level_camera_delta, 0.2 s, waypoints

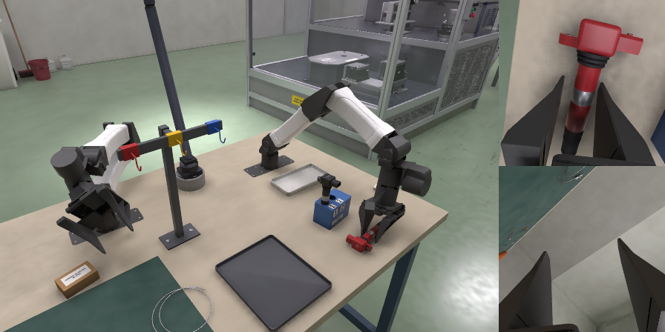R -310 530 576, 59 25 -77, 77 -47 44, 75. L 325 628 686, -10 97 -22, -69 9 71, 38. Camera 1493, 0 51 86, 100 1 0

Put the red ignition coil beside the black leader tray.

L499500501500500500474
